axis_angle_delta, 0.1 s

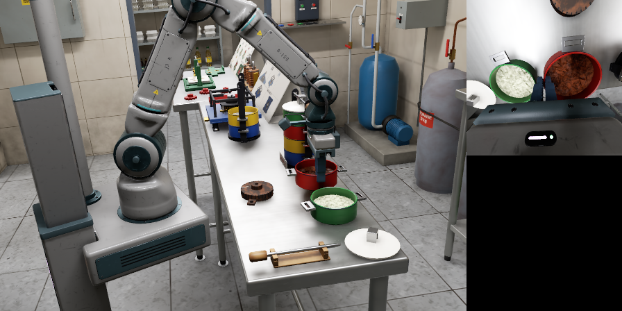R 451 -204 70, 0 -1 -100, 44 90 -1, 4. Base. Camera -201 -1028 568, 41 83 -38, 88 -47 -7

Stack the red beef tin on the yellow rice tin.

position: 0.0 0.0 5.6; rotation: 0.05 -0.04 1.00 5.1; gripper: 0.0
base: 0.0 0.0 0.0
